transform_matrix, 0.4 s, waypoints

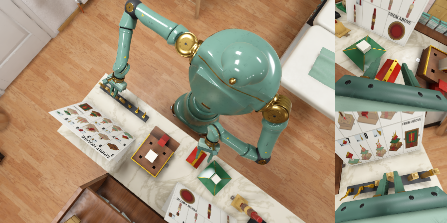R 417 -481 991, 64 1 -77, 1 -100 0, 15. L 394 164 1003, 70 25 -67, 34 -94 0, 58. Base. Camera 449 -44 2166, -12 -10 -99, -61 79 0
right matrix: 0.765 0.009 0.644 0.417 0.006 -1.000 0.008 -0.481 0.644 -0.002 -0.765 0.991; gripper: 0.015
left matrix: 0.630 0.342 0.697 0.394 0.231 -0.940 0.253 0.164 0.741 0.001 -0.671 1.003; gripper: 0.058
base: 0.000 0.000 0.000

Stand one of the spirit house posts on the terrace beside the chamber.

right matrix: 0.764 0.010 0.645 0.492 0.007 -1.000 0.008 -0.350 0.645 -0.001 -0.764 1.038; gripper: 0.000
left matrix: 0.631 0.342 0.697 0.394 0.231 -0.940 0.252 0.164 0.741 0.002 -0.671 1.003
